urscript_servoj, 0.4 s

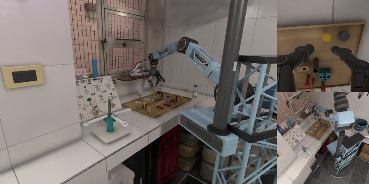R joints 5 57 16 52 -18 71 78, 955 5 130, 2 -7 -100, 35 -93 7, 38, tips 0 -32 176, 30 125 157, 0 30 178, -30 125 157. Torso joints 501. Base. Camera -502 727 503, 90 -34 -27, -35 -94 1
servoj([0.0896, 0.9995, 0.2729, 0.9150, -0.3144, 1.2448, 1.3688])
rq_move(191)
set_thumb([0.000, -0.032, 0.176])
set_index([0.030, 0.125, 0.157])
set_middle([0.000, 0.030, 0.178])
set_ring([-0.030, 0.125, 0.157])
set_torso([0.501])
set_base([0.000, 0.000, 0.0000])

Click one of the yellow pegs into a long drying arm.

servoj([0.0953, 1.0515, 0.2670, 0.8524, -0.3116, 1.2404, 1.3458])
rq_move(192)
set_thumb([0.000, -0.031, 0.176])
set_base([0.000, 0.000, 0.0003])
